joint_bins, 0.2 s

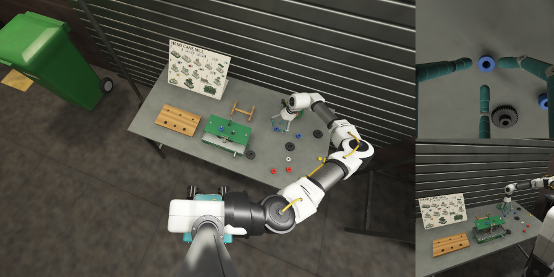R joints 84 61 -109 70 -85 66 -68, 550 -445 63, -1 0 -100, -23 -97 0, 42, tips 0 -27 199, 24 14 200, -24 14 199. Torso joints 466. Base. Camera 35 -10 1145, 36 2 -93, 3 -100 -1

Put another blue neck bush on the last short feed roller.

128 128 128 128 128 128 128 62 128 128 128 128 128 128 128 128 128 128 128 128 128
